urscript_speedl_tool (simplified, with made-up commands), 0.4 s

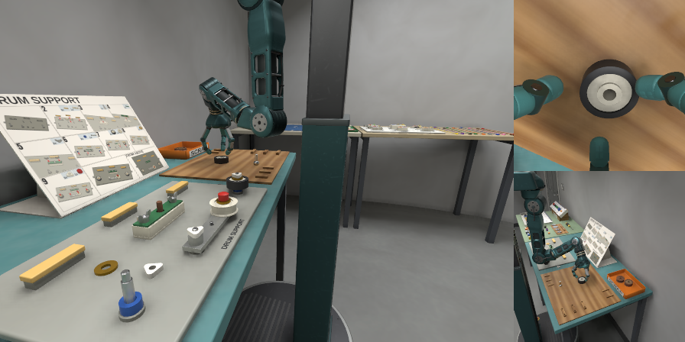R -150 191 964, 0 100 1, -14 1 -99, 67, tips 0 -42 150, 36 21 150, -36 21 150. Base. Camera 234, 0 28 96, 100 1 0

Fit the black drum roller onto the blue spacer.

speedl(in_tool([0.006, 0.004, -0.001, 0.00, 0.00, 0.00]), a=5)
rq_move(139)
set_thumb([0.000, 0.000, 0.000])
set_index([0.000, 0.000, 0.000])
set_middle([0.000, 0.000, 0.000])
set_base([0.000, 0.000, 0.000])
